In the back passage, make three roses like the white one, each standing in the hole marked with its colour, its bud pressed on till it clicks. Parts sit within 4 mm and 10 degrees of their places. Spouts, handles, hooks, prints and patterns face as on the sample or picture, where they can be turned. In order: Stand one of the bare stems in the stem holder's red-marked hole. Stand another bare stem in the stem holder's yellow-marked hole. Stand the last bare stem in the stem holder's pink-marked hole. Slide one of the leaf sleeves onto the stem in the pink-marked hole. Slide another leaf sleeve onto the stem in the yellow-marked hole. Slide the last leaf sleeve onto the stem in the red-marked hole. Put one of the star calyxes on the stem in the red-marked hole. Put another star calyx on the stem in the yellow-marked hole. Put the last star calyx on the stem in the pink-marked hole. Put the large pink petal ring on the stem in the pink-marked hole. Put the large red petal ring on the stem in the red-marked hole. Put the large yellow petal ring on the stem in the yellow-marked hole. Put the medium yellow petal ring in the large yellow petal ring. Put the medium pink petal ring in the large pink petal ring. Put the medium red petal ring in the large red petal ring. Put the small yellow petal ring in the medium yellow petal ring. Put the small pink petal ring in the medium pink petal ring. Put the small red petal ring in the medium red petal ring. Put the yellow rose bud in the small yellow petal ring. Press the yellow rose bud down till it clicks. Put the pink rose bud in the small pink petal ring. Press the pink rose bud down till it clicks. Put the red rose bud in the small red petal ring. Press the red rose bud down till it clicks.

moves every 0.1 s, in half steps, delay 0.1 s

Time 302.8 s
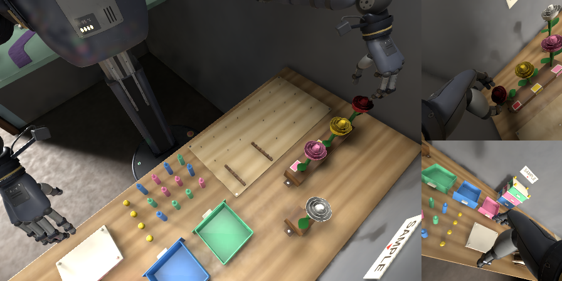C559 R396632285500600500554500416096t515488623i521606624m504606625r487607622l472604602e304567318 L596626367500600500452500588053t515487625i524419625m507419626r490460566l478461560e534591445

L438470576e489426621
L448474561e489416597
L462480542e491426563
L470486531e488458545
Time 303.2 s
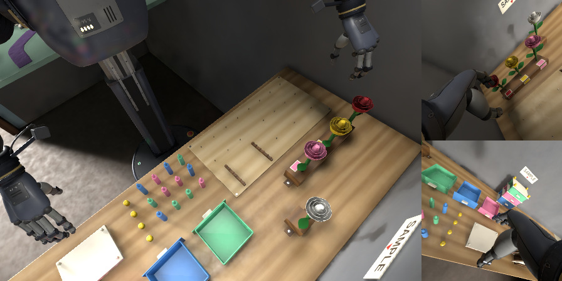C559 R396631285500600500554500416096t515488623i521606624m504606625r487607622l472604602e304567318 L584620382500600500452500588059t515490625i524416625m507416626r490460566l478461560e531574471

L473488528e482502532
L476490529e476538524
L479490527
L489494518
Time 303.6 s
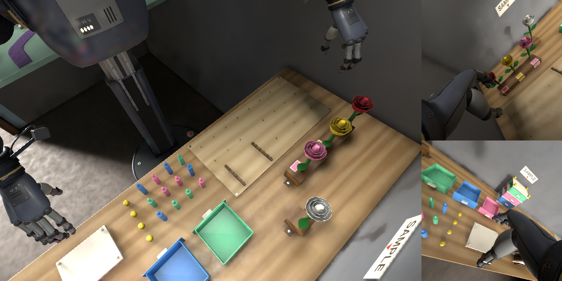C559 R396631285500600500554500416096t515488623i521606624m504606625r487607622l472604602e304567318 L578618388500600499452500588060t515490625i524416625m507416626r490460566l478461560e527579477

L496498506500502500500
hold
L501500497500500500500
hold
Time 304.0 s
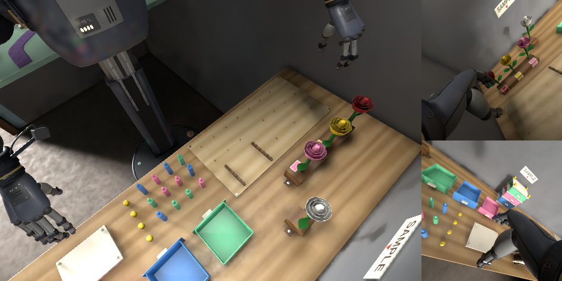C559 R396632285500600500554500416096t515488623i521606624m504606625r487607622l472604602e304567318 L578618388500600499452500588060t515490625i524416625m507416626r490460566l478461560e526580477

hold
hold
hold
hold
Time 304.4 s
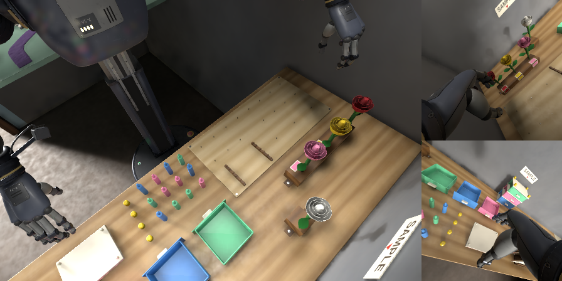C559 R396632285500600500554500416096t515488623i521606624m504606625r487607622l472604602e304567318 L578618388500600499452500588060t515490625i524416625m507416626r490460566l478461560e526580477

hold
hold
hold
hold
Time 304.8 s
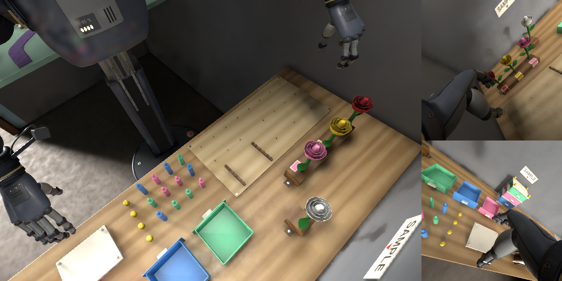C559 R396632285500600500554500416096t515488623i521606624m504606625r487607622l472604602e304567318 L578618388500600499452500588060t515490625i524416625m507416626r490460566l478461560e526580477

hold
hold
hold
hold
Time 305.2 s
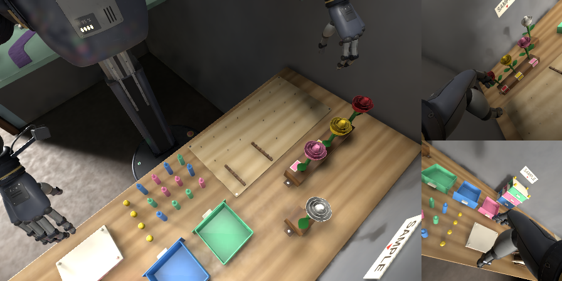C559 R396632285500600500554500416096t515488623i521606624m504606625r487607622l472604602e304567318 L578618388500600499452500588060t515490625i524416625m507416626r490460566l478461560e526580477

done
